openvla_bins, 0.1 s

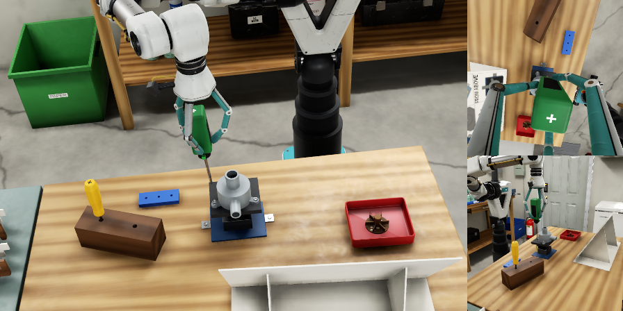R -65 -23 1425, 8 74 67, 32 -65 68, 38, tips 0 -19 198, 31 5 199, -14 21 196. Camera 1198, -8 -72 -68

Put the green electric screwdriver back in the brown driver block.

131 132 125 128 128 128 33 128 128 128 126 130 127 126 126 129
